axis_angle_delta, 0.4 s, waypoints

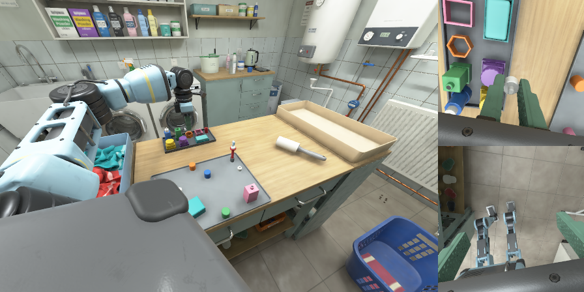R 388 -191 343, 0 0 -100, 0 -100 0, 110. L 474 593 126, 0 -1 -100, -42 -91 1, 18. Base. Head 47 38. Camera 177 63 471, 53 58 -62, 73 -68 0

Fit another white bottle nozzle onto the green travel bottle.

right position: 0.0 0.0 0.0
left position: -0.7 9.4 -1.9; rotation: 0.98 -0.19 0.01 0.5; gripper: 1.0
base: 0.0 0.0 0.0
